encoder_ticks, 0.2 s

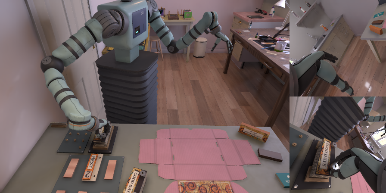R joints -40 55 18 89 131 -96 -86, 99 -516 902, 0 1 -100, 17 99 1, 18, tips 13 24 105, 20 56 106, 5 54 105. L joints 37 -1 6 104 41 -128 49, 524 183 1116, 0 0 -100, -100 0 0, 81, tips 13 10 103, 18 -89 104, 3 -90 105. Torso joints 402. Base. Camera 527 -976 1519, -34 75 -57, 92 40 -3
1592,2679,2252,3058,3543,950,1066,18,13,24,105,20,56,106,5,54,105,2469,2040,2115,3235,2518,594,2605,81,13,10,103,18,-89,104,3,-90,105,402,0,0,2048

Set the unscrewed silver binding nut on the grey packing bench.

1654,2731,2179,3052,3545,826,963,2,13,30,103,20,49,104,5,51,104,2469,2040,2115,3234,2519,594,2604,81,13,10,103,18,-89,104,3,-90,105,402,0,0,2048
